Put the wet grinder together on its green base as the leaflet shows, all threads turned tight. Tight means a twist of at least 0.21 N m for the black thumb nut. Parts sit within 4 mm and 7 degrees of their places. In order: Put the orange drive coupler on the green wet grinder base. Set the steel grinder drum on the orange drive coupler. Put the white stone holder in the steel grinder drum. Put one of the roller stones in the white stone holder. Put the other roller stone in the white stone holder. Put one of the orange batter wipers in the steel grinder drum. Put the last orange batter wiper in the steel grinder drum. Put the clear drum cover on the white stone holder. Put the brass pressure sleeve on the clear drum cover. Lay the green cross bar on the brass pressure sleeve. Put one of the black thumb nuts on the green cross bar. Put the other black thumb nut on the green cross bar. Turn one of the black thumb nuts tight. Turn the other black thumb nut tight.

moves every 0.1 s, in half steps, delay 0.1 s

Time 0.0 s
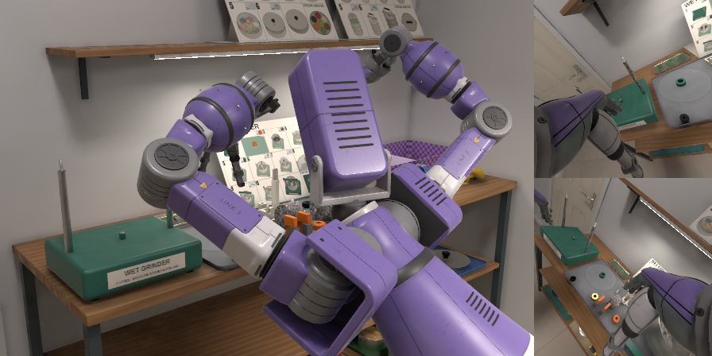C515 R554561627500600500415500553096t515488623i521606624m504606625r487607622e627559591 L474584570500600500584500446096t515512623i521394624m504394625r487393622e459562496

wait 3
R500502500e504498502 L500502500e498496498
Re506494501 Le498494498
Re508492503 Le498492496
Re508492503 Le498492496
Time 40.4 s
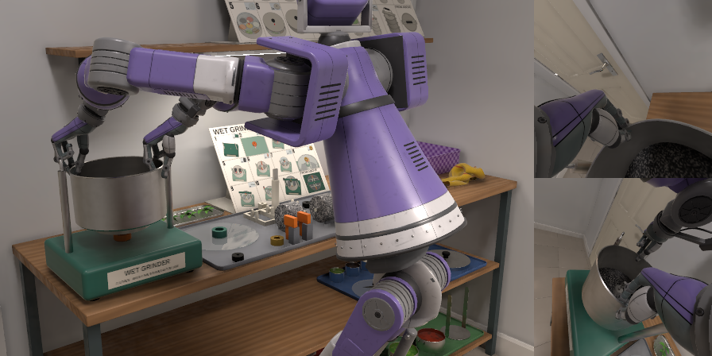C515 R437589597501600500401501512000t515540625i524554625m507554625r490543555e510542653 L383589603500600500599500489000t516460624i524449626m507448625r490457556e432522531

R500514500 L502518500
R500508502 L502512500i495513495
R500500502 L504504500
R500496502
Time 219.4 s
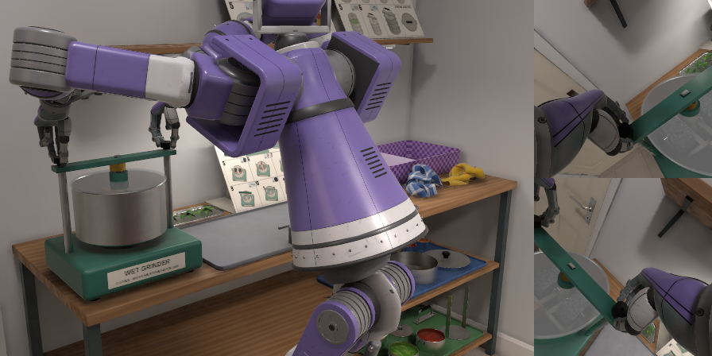C515 R437574621500600499436501577025t513526624i523566625m506565624r490543556e506501651 L384574579501600500539499408025t515472624i523432625m506433625r490457556e414516486

R494498501502586500500t507518495i499494499m500497499 L500498502500586500500e486544520
R494498501502592500500 L500500502500592500500e482554534
R494498501500606500500 L500500500502606500500
R494498501502594498500t507517496 L502500502502594500500
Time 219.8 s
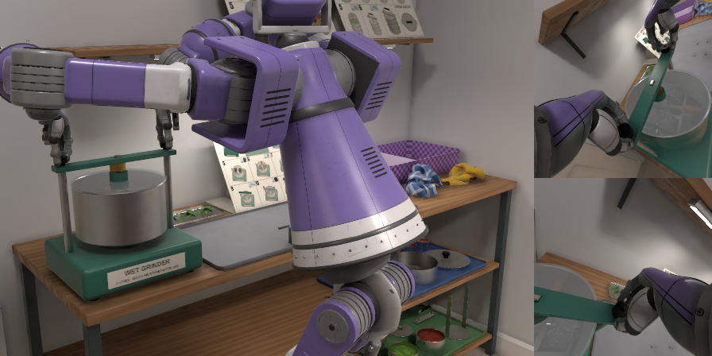C515 R437574621499600500494500600025t513526624i523566625m506565624r490543556e494501641 L384574579500600499476499403025t515472624i524432625m506433625r490457556e411525493

R494498501502556498500i500495498 L502498502502556498500
hold
Rt509515497 Lt501488497i499505499m500505498
hold
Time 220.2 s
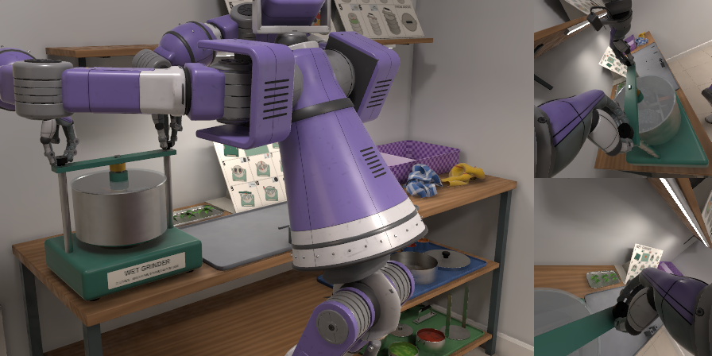C515 R437574621500600500519499598024t512527624i524566625m505566624r490543556e490504637 L384574579501600501453501412025t515473625i523433625m506434625r490457556e409527498

R494498503500498500500t505509498i499497499m500498499 L502500500498498502500t501493498i500502499m500503499
R494498503500496500500t500501500i499500500m500499500 L502500500498494502500t500499500i500501500m500501500
R494498503500488500500t500499500i500501500m500501500 L502500500498486500500t500501500i500499500m500499500
R496498502500474500500t500499500i500502500m500502500 L500500500500472500500t500501500i500498500m500498500
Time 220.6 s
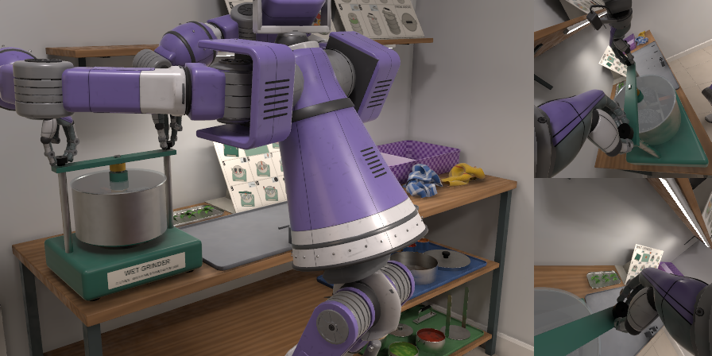C515 R436574621500600501516499599026t511525624i523566625m505566624r490543556e490503638 L384574579500600500455500411027t514475625i523433625m506433625r490457556e410527497

R500500500498452498500t501499499i501503500m500502499e524486519 L500500500500452500500t501501500i500497500m500497500
R500500500498428498500t501499500i500504501m500503500 L500500498498428500500t501502500i500497500m500497500e516484448
R502500500500410498500t501498499i500503500m500503500 L502500500500410500500t501505500i500496500m500496500r500501503
R502500500500406500500 L502498500500406502500t500504500i500498500r500502506
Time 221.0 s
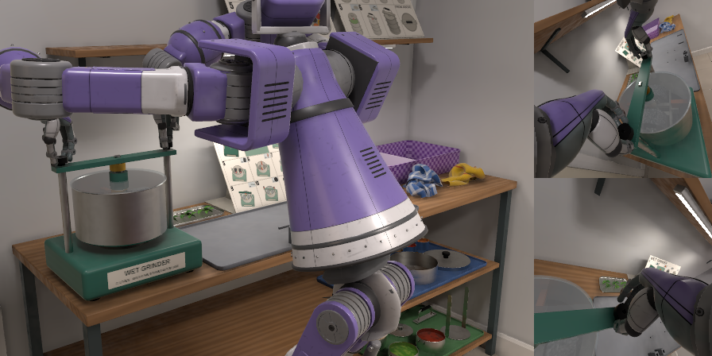C515 R436574621500600500469500595033t512522624i524570625m505570624r490543556e498500644 L384574579501600499502499400033t515477625i523429625m506429625r490457556e412524488

R502502500500410500500t500498499 L502502500500410500500t500502500r501503507
R500500500500410500500t500499500r500500501e568506551 L500500502500410500500m500499500r500502506
R500500500500406500500 L500500502500406500500r500500505
R500500502498402500500t501500501i500501501m501501501r500498504e576516546 L500498502500402502500r500500503
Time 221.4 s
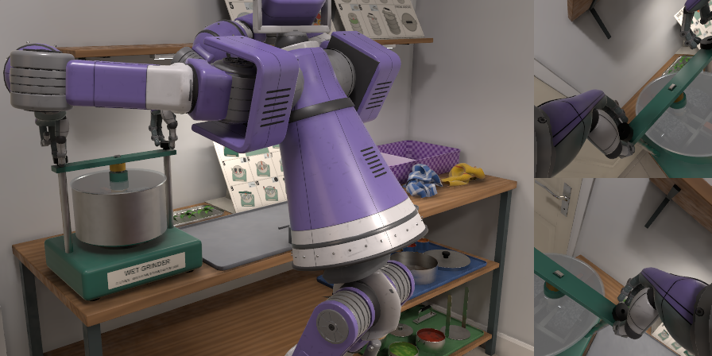C515 R436574621500600501423500564036t512520624i524571625m505571624r490543556e511502654 L384575579501600499554499416037t515480625i523428625m506427625r490460563e413521486

R502500502498402500500t502500501m501502501r500499505 L500498502500402502500
R500500502498406498500r500499505e553508526 L498500502500406502500r500500501
R500502502500412498500i500501500r500499506 L498500500500410500500
R498498502498418500500 L498500498498416500500
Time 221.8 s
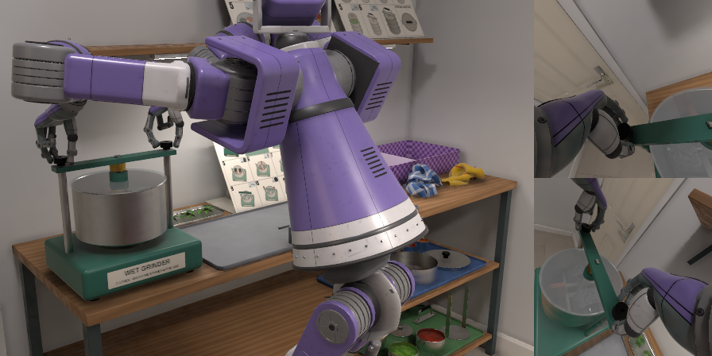C515 R437574621501600501400501501037t514520625i524572626m506572625r490541562e522504660 L384574579500600501595500468037t515480625i523428625m506427625r490460566e411519497

R498498502498424500500t501500500 L500502500498422500500
R496498502498424502500r500500502e503574522 L502502502498422498500e495484577
R498502500498418500500r500500501e488604519 L500500500498418498500
R500504502498412498500e471606507 L500500500498412498500e502488584
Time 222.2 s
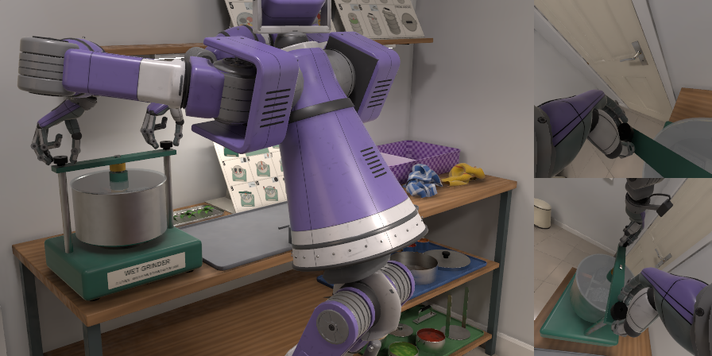C515 R436574621500600501414500449037t515520625i524573625m506572625r490540566e523517663 L384574579500600501597499524037t515480625i523428625m506427625r490460566e409517511

R502502500500400498500 L502504500498400498500e509476594
R500498500500394500500 L500500500498394500500e519456596
R500500498498422500500 L500498500498422500500e518464572
R500502498498462500500 L500498500498464500500
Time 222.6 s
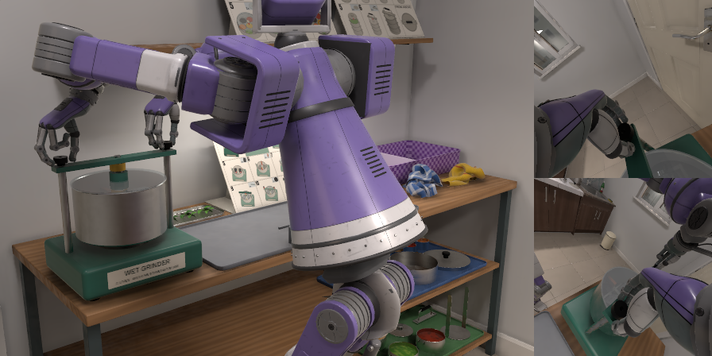C515 R436574622500600500466500406038t515520625i524573625m506572625r490540566e512529660 L384575579500600500560500580037t515480625i523428625m506427625r490460566e412511528

hold
hold
hold
hold
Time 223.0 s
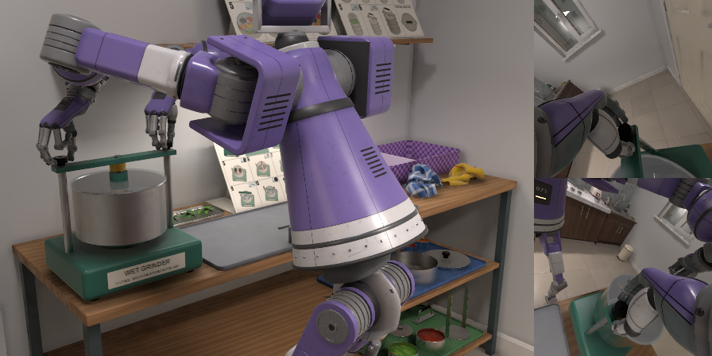C515 R436574621500600499474500403038t515520625i524573625m506572625r490540566e511529660 L384574579500600500553500585037t515480625i523428625m506427625r490460566e412510529

R498500500502502500500t500505500i500495500m500496500 Lt500494500i500503501m500505500
R500500500502504500500t500506500m500495500 L500500500500502500500t500493500i500504501
R500500500500506500500i500495500m500495500 L500500500500506500500i500505500m500505500
R500500502500510500500t500502500i500498500m500499500 L500500500500510500500t500497499i500502499m500501499
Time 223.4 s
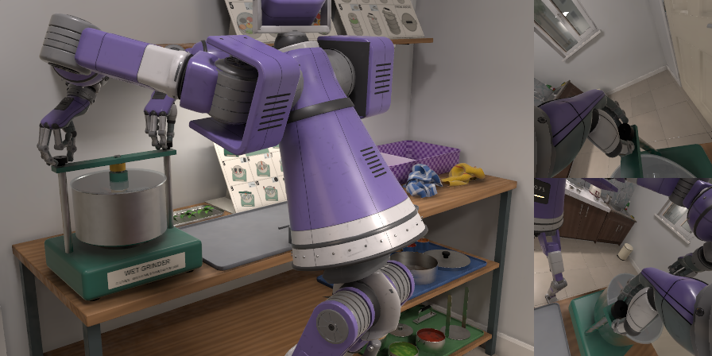C515 R436574621500600500473500404029t515525625i524569626m506569625r490540566e511528660 L384574579500600500554500584029t515475625i523431626m506431625r490460566e412510529

R500500500500520500500t501506498i500497499m500498499r500500499 L500500500500522500500t501492498i500504499m500503499r500500499
R500500500500538500500t501514496i499493498m500495498r500500497 L500500498500538500500t501487496i499506498m500505498r500500497
R500500500500568500500t502521494i499489497m500491497 L500500498500568500500t501481495i499509498m500508498e496486448
R500498500500592500500r500500497e559458519 L500498498502592500500t501480494i499509498m500508497r500500497
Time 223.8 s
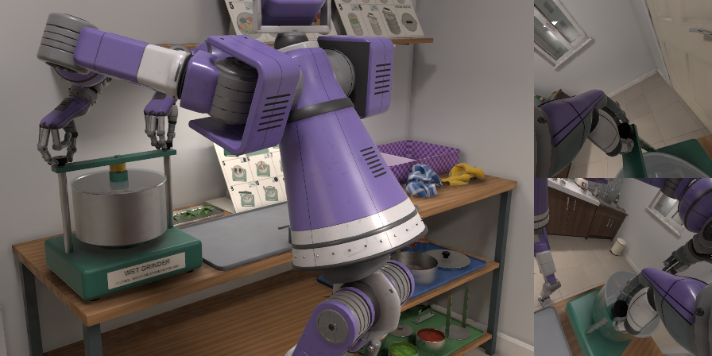C515 R436574622501600500454500411025t514527624i524568625m506566624r490540564e517527662 L384574579500600500570500571025t516473624i523433625m506433625r490460564e411509523

R500498498500598502500t503517495r500500497 L500498498502598500500t501479494i499510498m500509497r500500497
R500498498500592502500t503519494i498489497e537438504 L500498498500590500500t501481494
R498498498498586502500t504518495i498490498r500500497 L498498500500584500500t500483494i499509497r500500497
R498498498500584500500t504517495i498492498m500496498r500500497e499446490 L498498500502584500500t500485496i499508498m500507498r500499497e509512418
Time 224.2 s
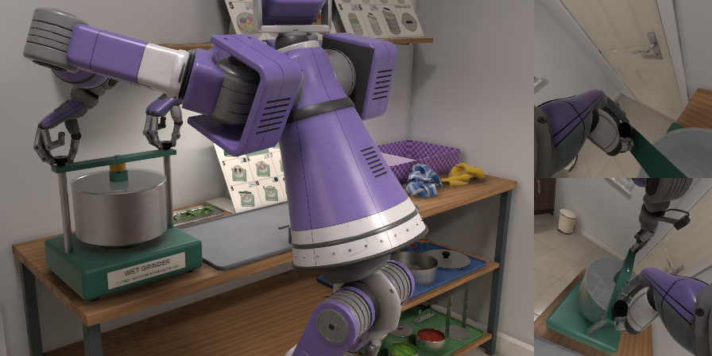C515 R437575622500600500406501465023t513527624i524566625m506565624r490540561e525516664 L384574579500600499600500506024t516472624i524433625m506433625r490460561e411509507

R498498496500582500500t504516496 L498498500502582500500t499486496i499507498
R496498496500588500500t505514496i498494498m500497499r500501497 L500498500502588500500t500487497m500506498r500499497
R496498498500596502500t505513497e451476475 L500498500500594498500t500489497i499505499m500505498e512520426
R496496498500602502500t506513497i499495499m500498499 L500500500500600498500t501492498i499504499m500504498r500499498
